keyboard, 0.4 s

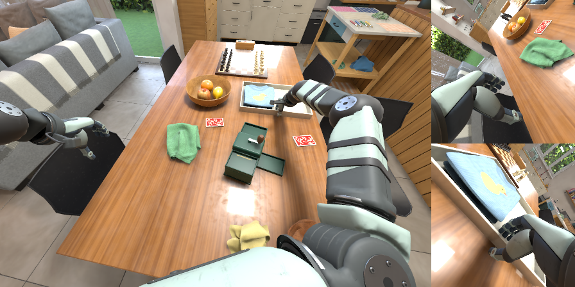R 326 535 625, 0 100 0, 17 0 99, 36, tips 13 15 104, 17 64 106, 3 63 106, -10 64 102. L -329 344 265, 0 100 -1, 0 -1 -100, 66, tips 12 0 104, 17 -78 105, 3 -79 105, -11 -79 102. Base. Head -15 52. Camera 1310, 0 79 61, 100 0 0

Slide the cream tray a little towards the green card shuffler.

R> x17 thumb 0 7 0 index 0 -9 0 middle 0 -8 0 ring 0 -7 0
